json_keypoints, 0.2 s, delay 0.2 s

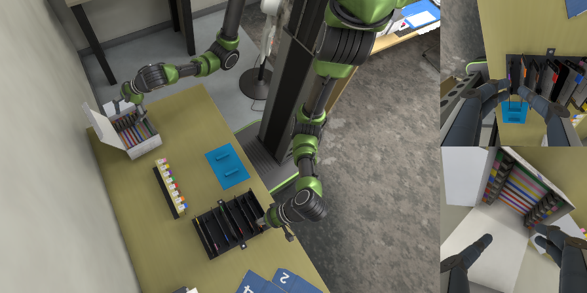R 627 -207 978, 43 5 -90, -58 78 -23, 70, tips 0 -44 145, 12 43 147, -12 43 147. L 394 425 945, -4 -22 -98, 98 -17 -1, 13, tips 0 16 146, 12 -14 147, -12 -14 147. Base. Camera 673 537 1963, -25 -38 -89, -84 55 0
{"right": {"points": [574.6, -213.4, 1086.1, 652.8, -241.8, 988.7, 600.5, -172.0, 967.7], "thumb": [0.0, -44.1, 145.3], "index": [11.5, 42.6, 146.6], "middle": [-11.5, 42.6, 146.6]}, "left": {"points": [399.7, 451.3, 1061.8, 410.3, 422.6, 944.7, 378.3, 428.2, 944.9], "thumb": [0.0, 15.5, 145.5], "index": [11.5, -14.1, 146.8], "middle": [-11.5, -14.1, 146.8]}, "base": [0.0, 0.0, 0.000]}

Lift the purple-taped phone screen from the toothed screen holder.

{"right": {"points": [545.9, -220.1, 1060.5, 589.1, -257.5, 945.8, 541.1, -182.0, 938.3], "thumb": [0.0, -43.9, 145.0], "index": [11.5, 43.0, 146.6], "middle": [-11.5, 43.0, 146.6]}, "left": {"points": [399.8, 451.8, 1061.4, 410.7, 422.7, 944.4, 378.5, 428.3, 944.6], "thumb": [0.0, 15.5, 145.8], "index": [11.5, -14.5, 146.9], "middle": [-11.5, -14.5, 146.9]}, "base": [0.0, -0.2, 0.000]}
